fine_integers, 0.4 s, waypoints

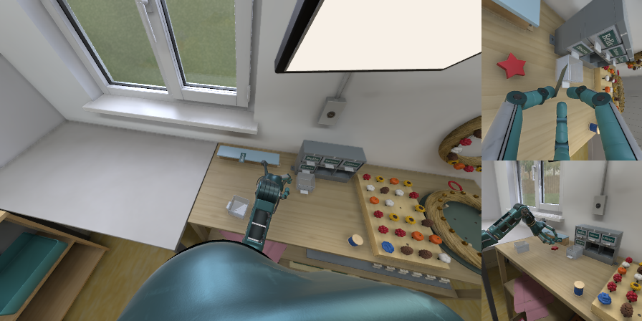R 385 -332 95, 11 -78 -61, -77 -46 44, 22, tips 0 -22 152, 16 9 153, -15 9 152. Base. Camera 101 -26 732, 59 -21 -78, -33 -94 0
38475,-33240,9545,21043,-9292,5999,2193,0,-2196,15238,1574,909,15279,-1530,883,15198,0,0,0

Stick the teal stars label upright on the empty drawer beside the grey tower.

32381,-38403,6859,20777,-13696,8605,2087,0,-1957,15239,1527,885,15275,-1459,817,15197,-18,1,2
